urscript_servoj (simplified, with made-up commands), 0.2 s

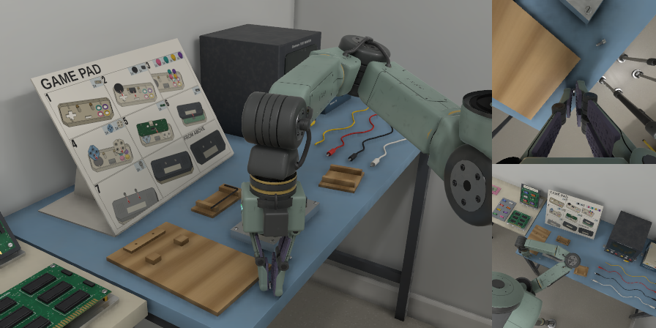R joints 38 101 -78 140 -74 89 154, 480 167 23, 0 0 -100, -78 -62 0, 6. Torso joints 570. Base. Camera 152 703 487, 52 -75 -41, -82 -57 0
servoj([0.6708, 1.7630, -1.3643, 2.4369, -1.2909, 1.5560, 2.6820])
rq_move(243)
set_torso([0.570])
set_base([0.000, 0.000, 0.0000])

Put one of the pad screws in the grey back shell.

servoj([0.6961, 1.7712, -1.3291, 2.4547, -1.2578, 1.5663, 2.6803])
rq_move(255)
